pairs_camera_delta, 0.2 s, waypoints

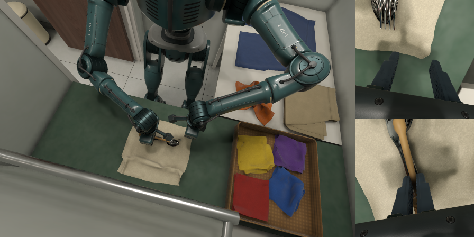R -113 81 728, -4 37 93, -23 90 -37, 7. L 58 52 710, -4 34 94, 29 -90 34, 47. Base. Camera 1530, 5 -36 -93

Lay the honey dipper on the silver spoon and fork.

R: position x=+0 y=+1 z=+2 grip=-7 | L: position x=+0 y=+0 z=+0 | base forward=+0 left=+0 turn_left=+0.0
